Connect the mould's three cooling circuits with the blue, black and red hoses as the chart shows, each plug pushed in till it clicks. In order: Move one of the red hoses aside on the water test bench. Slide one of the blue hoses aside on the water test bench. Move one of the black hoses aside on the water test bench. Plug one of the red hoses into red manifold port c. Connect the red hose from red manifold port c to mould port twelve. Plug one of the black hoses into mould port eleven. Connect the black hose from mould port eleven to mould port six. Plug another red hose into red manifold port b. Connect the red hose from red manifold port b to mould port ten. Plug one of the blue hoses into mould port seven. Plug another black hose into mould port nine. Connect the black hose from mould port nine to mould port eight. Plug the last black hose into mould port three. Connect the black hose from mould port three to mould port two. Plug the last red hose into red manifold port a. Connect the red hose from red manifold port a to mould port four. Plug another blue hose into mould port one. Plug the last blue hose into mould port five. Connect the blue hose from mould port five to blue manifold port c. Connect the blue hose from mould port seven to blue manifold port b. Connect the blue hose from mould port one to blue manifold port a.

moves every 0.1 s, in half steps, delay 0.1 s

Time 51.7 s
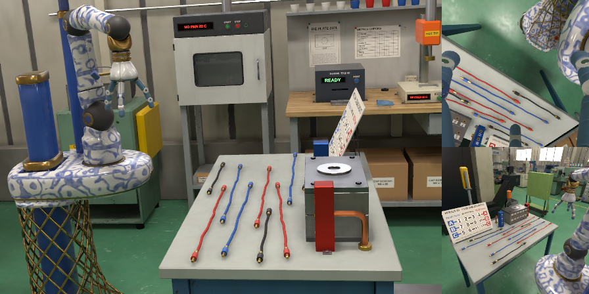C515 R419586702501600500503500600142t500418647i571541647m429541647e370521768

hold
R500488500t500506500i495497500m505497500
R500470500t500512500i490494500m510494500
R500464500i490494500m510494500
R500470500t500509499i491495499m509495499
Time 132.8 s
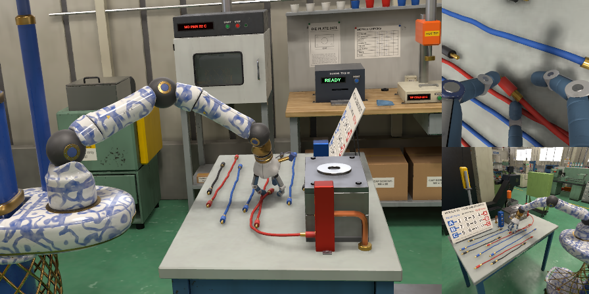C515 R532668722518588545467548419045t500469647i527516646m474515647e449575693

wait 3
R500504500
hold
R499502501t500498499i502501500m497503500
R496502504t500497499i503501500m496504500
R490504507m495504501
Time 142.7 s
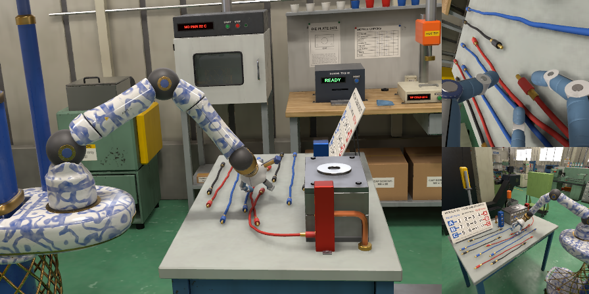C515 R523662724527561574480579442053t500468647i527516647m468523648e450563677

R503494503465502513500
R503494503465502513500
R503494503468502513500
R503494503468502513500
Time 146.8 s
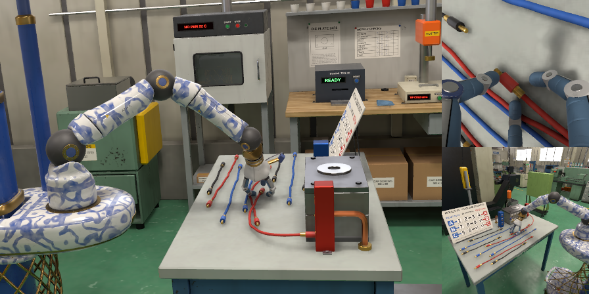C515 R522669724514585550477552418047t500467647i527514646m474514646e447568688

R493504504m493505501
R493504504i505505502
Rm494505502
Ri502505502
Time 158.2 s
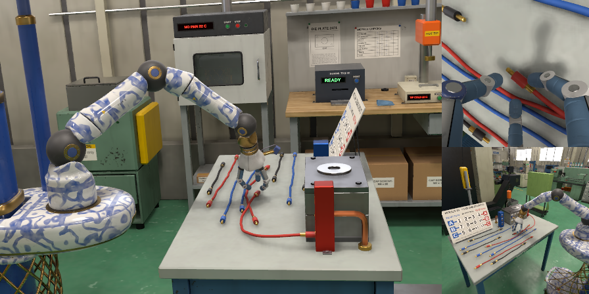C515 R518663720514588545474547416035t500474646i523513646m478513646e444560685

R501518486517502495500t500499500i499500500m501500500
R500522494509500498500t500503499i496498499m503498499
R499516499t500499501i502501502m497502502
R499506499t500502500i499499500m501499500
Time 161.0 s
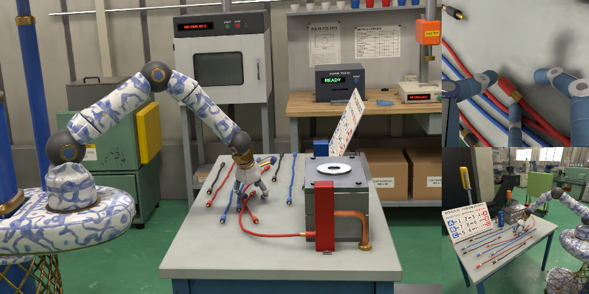C515 R517668719518583553474556421053t500466647i531517646m470517646e447560680

R495506507491500505500t500504499i494498499m504498500
R494506508484500506500t500508498i490496497m508495498
R494504508477500508500t500509498i488495497m510494497
R495502510473500509500t500508498i491495497m509495497
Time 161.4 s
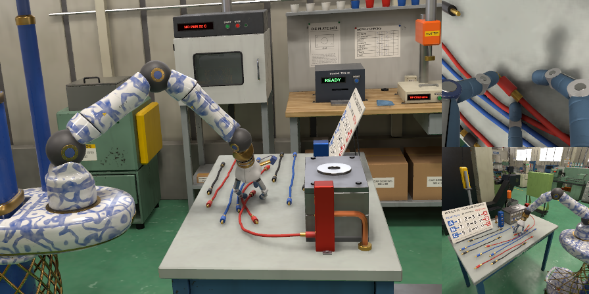C515 R516669720514588545473548416041t500471645i525514645m475514645e444562687

R495500510468500510500t500495501i504503502m495503502
R494498508468502510500t500493502i507504503
R495498507474502507500m492505503
R497498506480500505500
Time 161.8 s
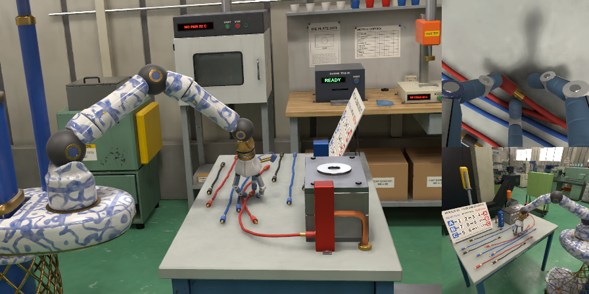C515 R514669721508596525470527409043t500469646i525515646m475514646e440566698

R498498504487500504500
R497498503491500502500m498502501
Rm498501501
R500500500m498501501
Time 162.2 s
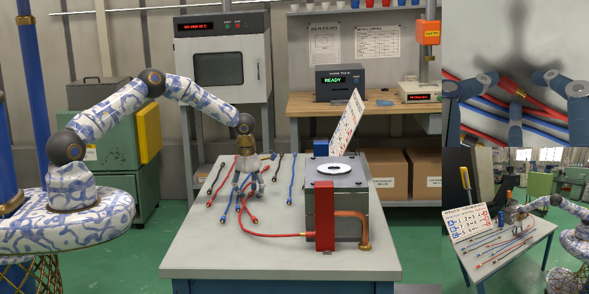C515 R514669722505598517469517406047t500468646i527516646m473516646e440568701

hold
hold
R497504500
R493508501
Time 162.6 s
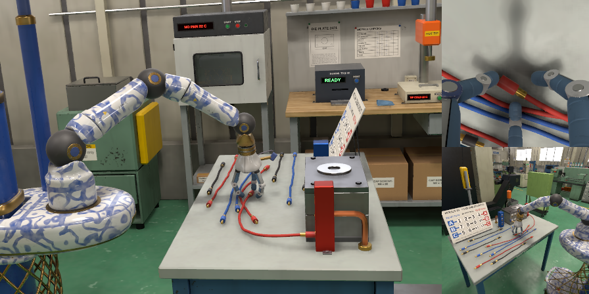C515 R514669722505599516469517406047t500468646i527516646m472516647e440568701

R491510502
hold
R496508501t500501500m495502501
hold
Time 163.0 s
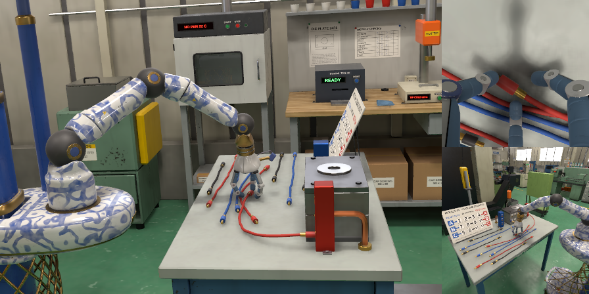C515 R513670722505598517469517406046t500467647i527516646m475515646e439568701

Rm493503502
hold
Rm492503502
Rt500502500m491503502
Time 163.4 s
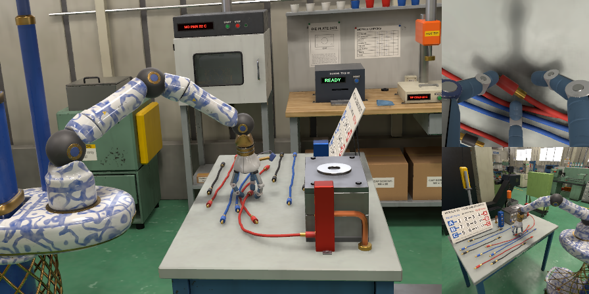C515 R513670722505598517469517407046t500467647i527516646m475515646e439568701

hold
Rm491504502
Rm491504503
hold
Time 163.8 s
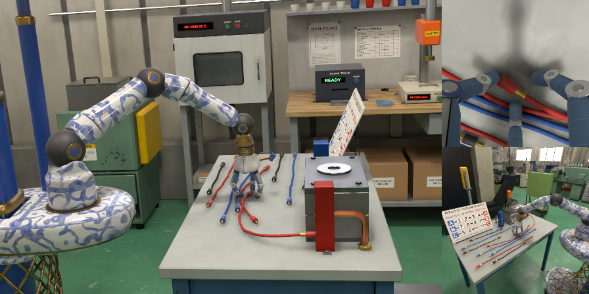C515 R513670722505598517469518407047t500468647i527516646m473515646e439568701

R497510500500500500500
hold
hold
hold
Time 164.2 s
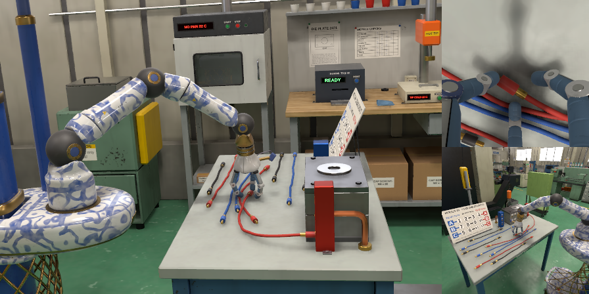C515 R513670722505598517469518407047t500468647i527516646m472515646e439568701

R497510500501500499500t500506500i496497500m502499501
R497510500506500497500t500511500i491495500m509496501
R497510500506500497500t500512500i490494500m510495500
R499510499506500497500t500513500i490494500m510494500
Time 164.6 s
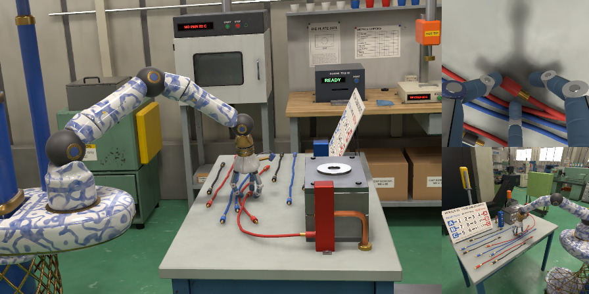C515 R512670722506598520469521407033t500476647i521512647m478513647e439567700

R499506496506500497500t500498500i490494500m511493500
R497506494506500497500t500503499i498499499m502499499
R499506496506500497500t500508497i494497497m507496497
R500506497506500497500t500513496i492496495m510496495
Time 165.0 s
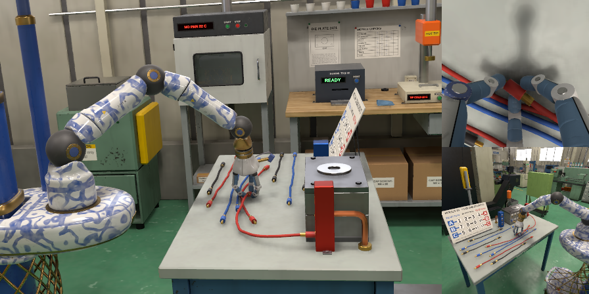C515 R512670721508597525470526408021t500479647i514508646m484508646e440565698

R500504497506500497500m509496496
R499504496506500497500t500507497i494497497m508496496
R499502496510500496500t500507497i493496496m508496496
R499502496514500495500t500508497i492495496m509495496
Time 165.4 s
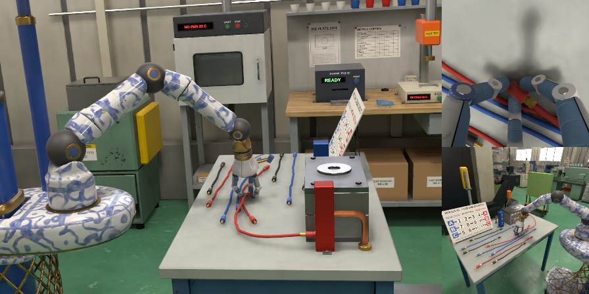C515 R512670721510595530470532410017t500483646i513507645m485507645e441563694

R499500496521500494500
R499500496526498493500
R497500494530498491500
R497500494533500489500
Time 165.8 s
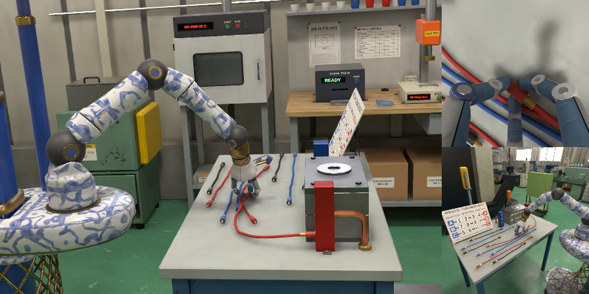C515 R512670720515587547473549417016t500483646i513507645m485508646e444559684

R499502496535500487500
R497502497536500489500
R497504497534500490500
R499504496536500489500
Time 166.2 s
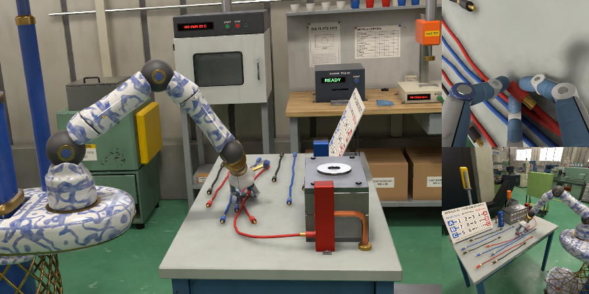C515 R511669719521572567478570432016t500483647i514506645m486507645e450559669

R500504497536500489500
R500504497535500487500e526534457
R499502499530500489500t500507497i491497496m509498496
R499500499526500490500
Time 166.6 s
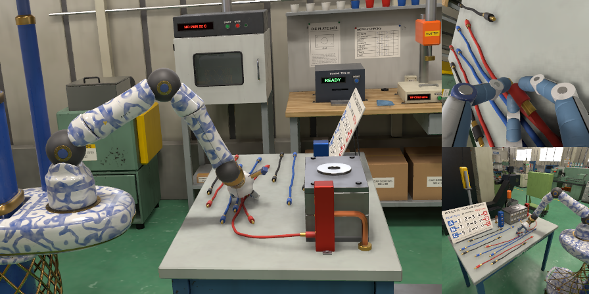C515 R511669719526552581484585450013t500485646i513506645m486505645e455566659

R500500500520500492500
R500500500513500496500
R500500500507500499500
R500502500504500499500
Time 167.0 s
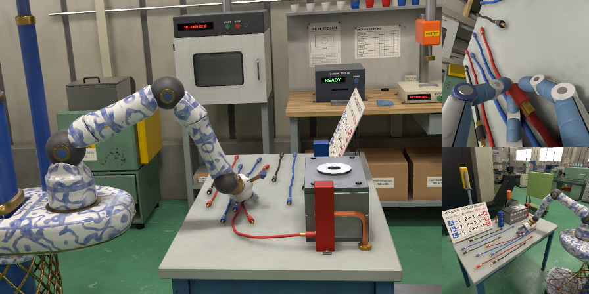C515 R511668719528543586487590459013t500485646i513506645m486505645e457569656

hold
hold
hold
hold
hold
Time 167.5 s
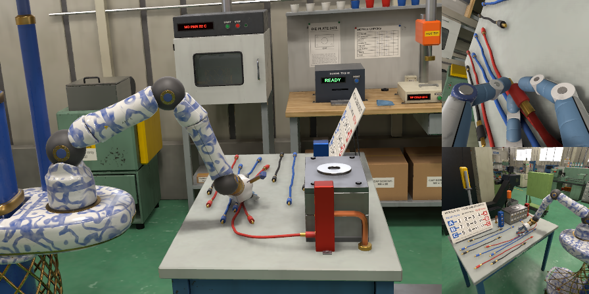C515 R511668719528542586487591460013t500485646i513506645m486505645e457570655

hold
hold
hold
hold
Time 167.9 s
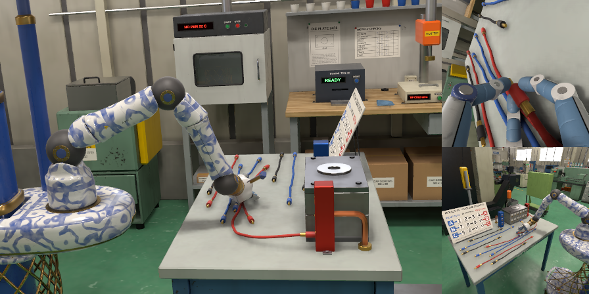C515 R511668719528542586487591460013t500485646i513506645m486505645e457570655

hold
hold
hold
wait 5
Rt500500499i498500499m503501499
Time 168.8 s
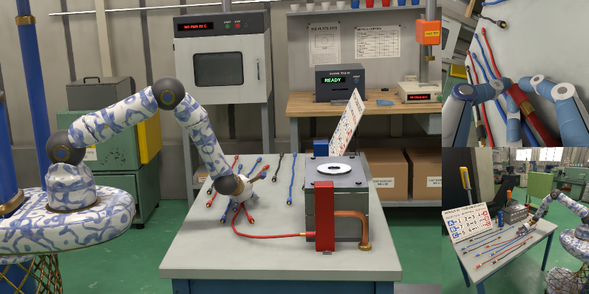C515 R511668719528542586487591460013t500485646i513506645m486505645e457570655

Rt500490500i508506501m493507501
Rt500484501i514510502m487511502
Rt500484501i515510501m485512502
Rt500491501i510506501m484513502
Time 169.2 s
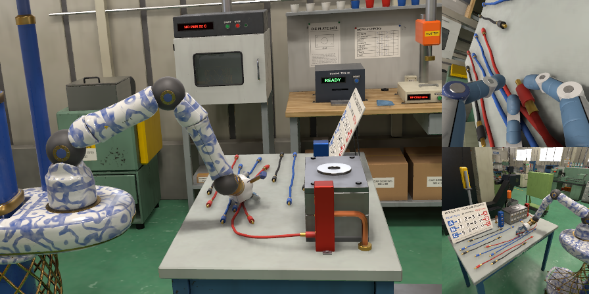C515 R512668719528542586487591460035t500471647i524513646m480507645e457570655

Rt500497500i504503500m486514502
Rm488514502
Rm489515502
Rm490516502
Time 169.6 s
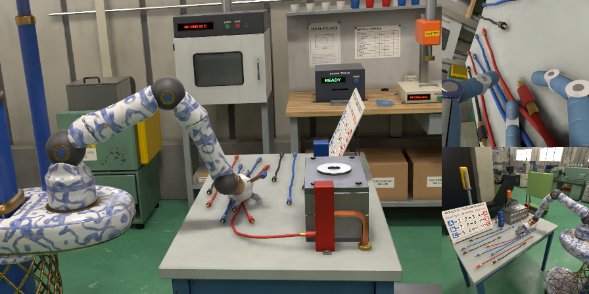C515 R512668719528542586486591460045t500468647i527516646m473510645e457569655

Rm490516502
Rm491517502
R499502501m491518502
R499484501499500499500m491519502
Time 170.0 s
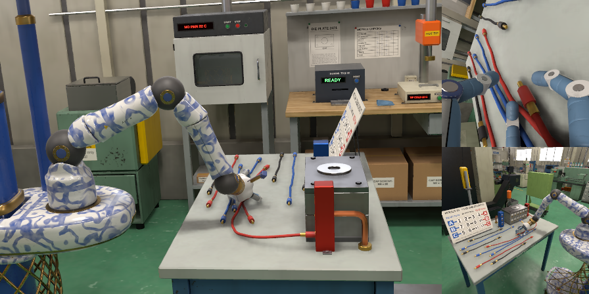C515 R512667719528542586486591460047t500468647i527516646m472512646e457569655

R497468500494500500500m491519502
R499472501484500504500
R501482504474498507500m500501500
R503490506468498510500m506489499
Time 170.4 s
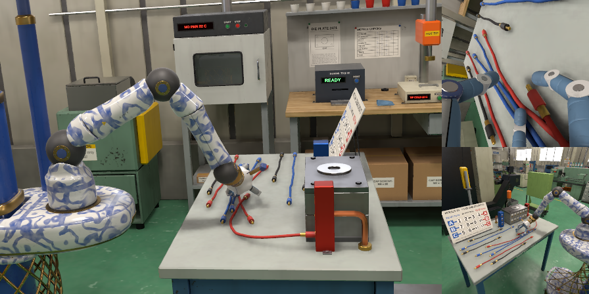C515 R511662719526552581484585451058t500468647i527516646m464530648e452561659

R503492503464500511500m508487499
R503492503464500511500m506490499
R504492504464500511500
R507494505464500511500
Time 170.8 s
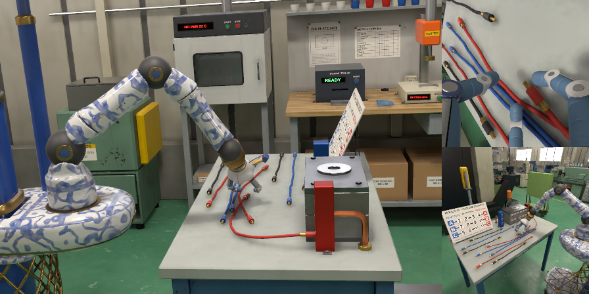C515 R512661719521573565477568431049t500468647i528516646m471517647e446554669

R504494504464500511500m501499500
R504494504464502511500
R504494504463502510500
R503496506464500511500
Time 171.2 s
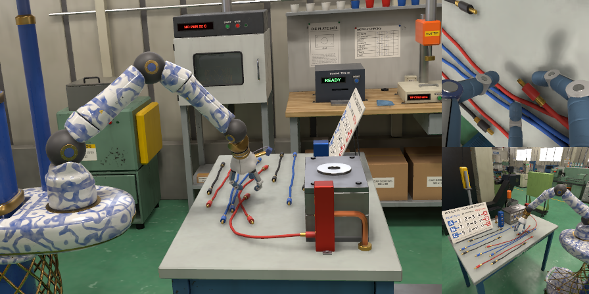C515 R513661720514589544472546416048t500468647i528516646m472516647e441554683

R503496506464500511500
R504498504467500509500
R503498503474500507500
R501498501481500506500
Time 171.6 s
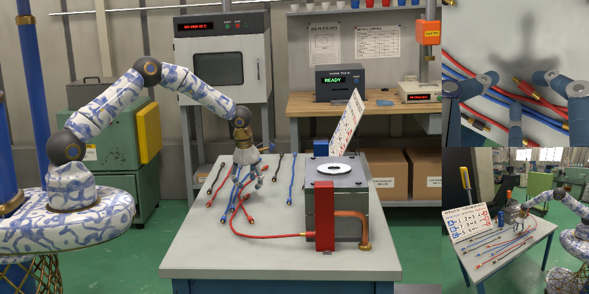C515 R513660720508597523470524408048t500468647i528516646m472516647e438559694

R499500501487500504500
R499500501
hold
R501500499499500501500
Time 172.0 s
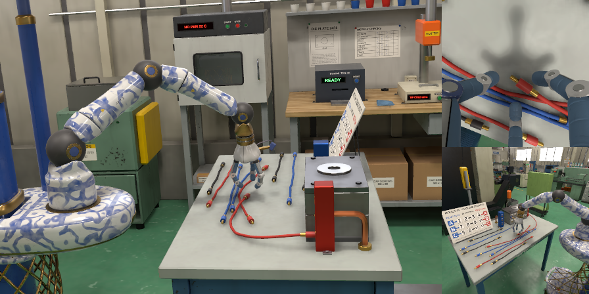C515 R513660720506598517469518407048t500468647i528516646m472516647e438561697

R500500500
hold
R499500499501500499500t500504500i498498500m503498500
R497502494509500498500t500505500i496497500m504497500
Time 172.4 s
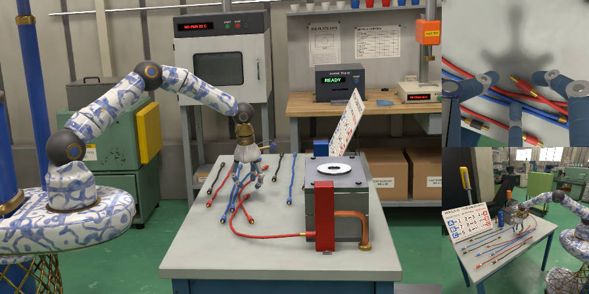C515 R513660720506598517469518407047t500469647i527516646m473516647e438562697

R496504490516500496500t500505500
R494506484521502494500t500505500i496498500m504497500
R492506480524502491500t500504500i496498500m504498500
R490508477529500490500t500501500i498499500m502499500
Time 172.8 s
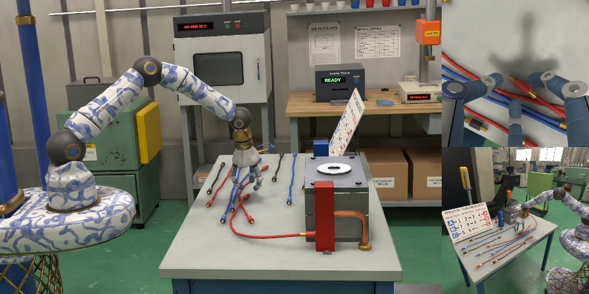C515 R512661718511595531470532410035t500475647i523513646m477513647e439556689

R490508477530500491500t500505498i494496498m506497498
R490508477530500491500t500501500i498499500m502499500
R491508478530500491500t500503499i497498499m503498499
R492514483526500493500t500505499i494497498m506497498
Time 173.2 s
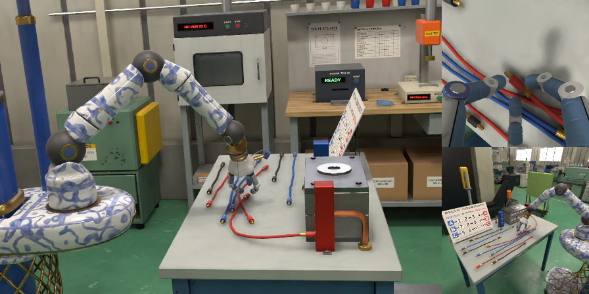C515 R510663713517585550472553420028t500478646i519511646m481511646e443552674

R495518486517502495500t500499501i501500501m499500501
R497518494509502498500t500498501i502501501m498501501
R499516499
R500510500
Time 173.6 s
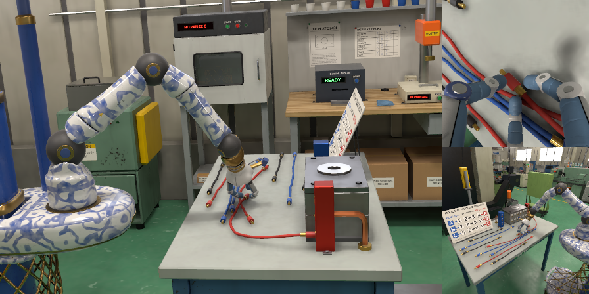C515 R510667712520580557473560425028t500477647i519511646m481511646e446554668

Re501504504
hold
hold
R500500500
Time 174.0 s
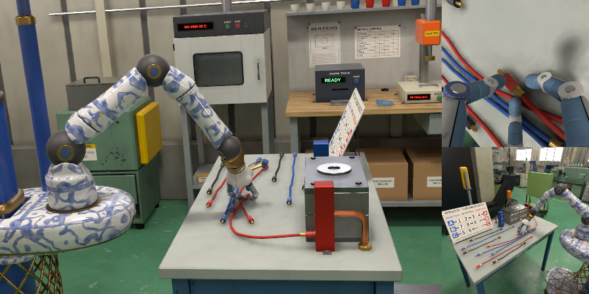C515 R510667712520580557473560425030t500477647i520511646m480511646e446554668

R500504500
R500508500
hold
R500504500
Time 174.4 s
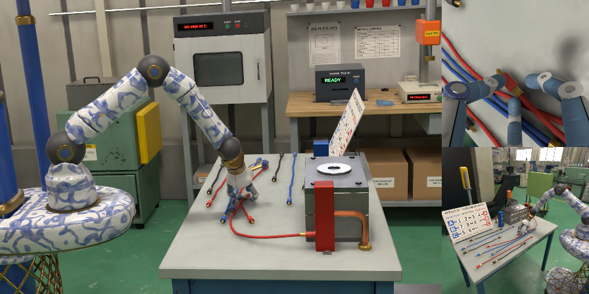C515 R510668712520580557473560425029t500477647i520511646m480510646e446555668

Rm500502501
Rm500503501
hold
Rm499504501
hold
Rm499505502
hold
Rt500496500i503502500m496507502
R497504503t500491500i508505500m490511501
R494504505t500490500i509505500m486513501
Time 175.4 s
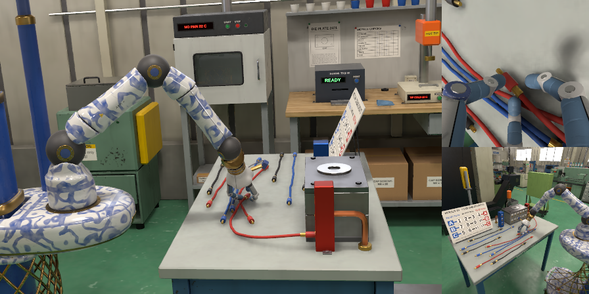C515 R510668712520580557473560425031t500475647i521512646m480510646e446555668

R491504508i507504500m484514501
R490502507t500496500m484514502
R490504507m484514503
R490504507m486513503
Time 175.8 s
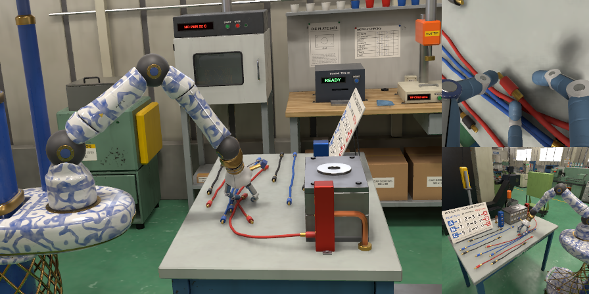C515 R509668713520580557473560425048t500466647i529517646m474515644e446554669

Rm486513503
R496506504m486512503
Rm486512503
hold
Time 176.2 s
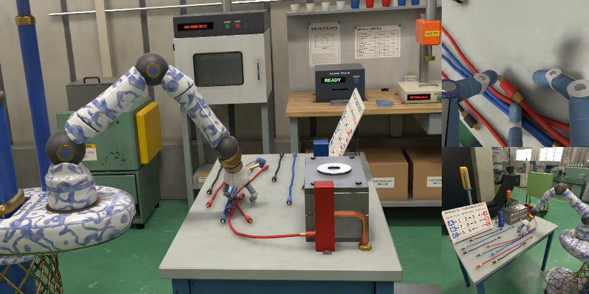C515 R508667713520580557473560425051t500466647i529517646m472516645e445554669

Rt500502500i499499500m494505503
R496508504493498501500t500503499i497498499m499501501
R493508507483498505500t500506498i492496498m504498500
R491506511476500509500t500509497i489494496m508496498
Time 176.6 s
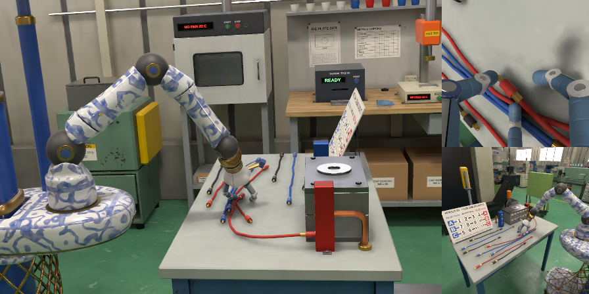C515 R507668713518582554473557422046t500468646i528516646m474514645e444553672

R491506511471500510500t500508498i490494497m507497499
R491504511466498510500t500496502i505503502m494504504
R493502510464498511500m490506504
R493502510468500510500t500493502m488507505
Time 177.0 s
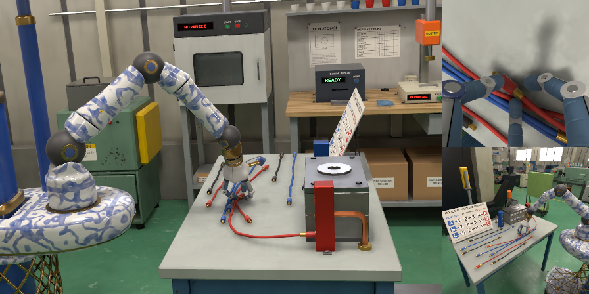C515 R505669715511593534470536412035t500472645i522512645m480512644e439555688

R493504507474500507500m488507504
R496502504480500505500m489507503
R497504503486500502500m490507503
Rm491507502
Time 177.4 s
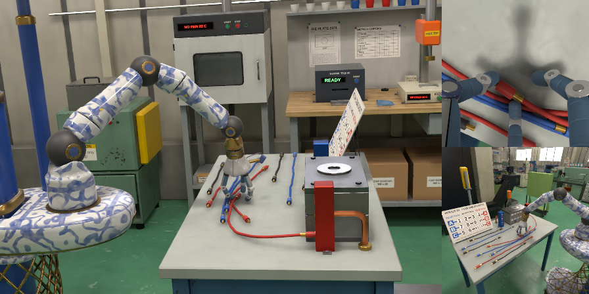C515 R504669716506598519469519407047t500468646i528516647m473515647e436558696

hold
hold
hold
hold
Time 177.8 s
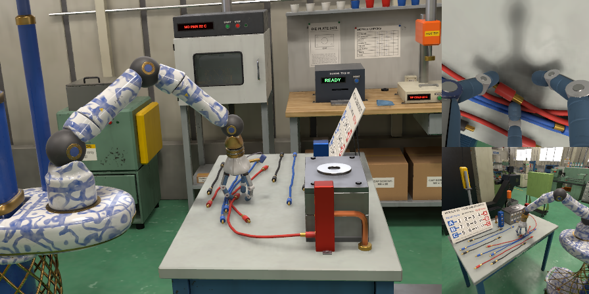C515 R504669716506598517469518407048t500468646i528516647m472515647e436559697

hold
R496508498m493507501
R496510498m494507501
R497510500
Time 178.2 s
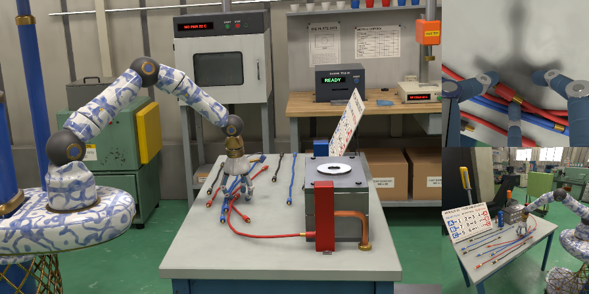C515 R504669716506598517469518407048t500468646i528516647m472515646e436559697

hold
R497508500
Rm494508503
hold
hold
Rm494509503
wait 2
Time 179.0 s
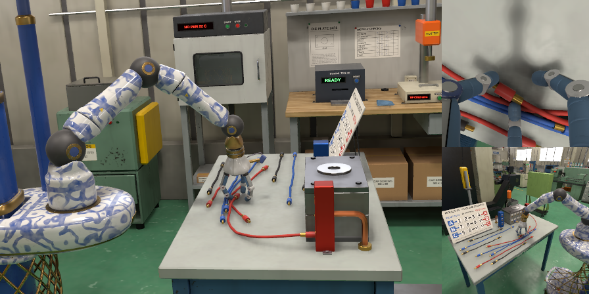C515 R504669716505598517469518407048t500468646i528516647m472515646e436559697

R497508500
Rm494509503
hold
Rm494509503
hold
Rm494510502
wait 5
R497504500m494510502
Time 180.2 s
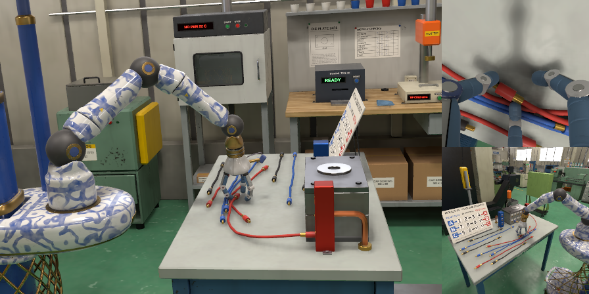C515 R504669716505598517469518407048t500468646i528516647m472516647e436559697

R496484498
R497464497
R499458493m498502500
R500468492500502500500m504494499
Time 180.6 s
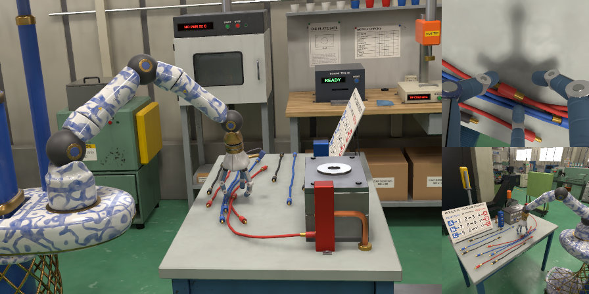C515 R504663715506598517469518407054t500468646i528516647m467525649e434555696

R500484494m505492498
hold
Rm502496499
hold
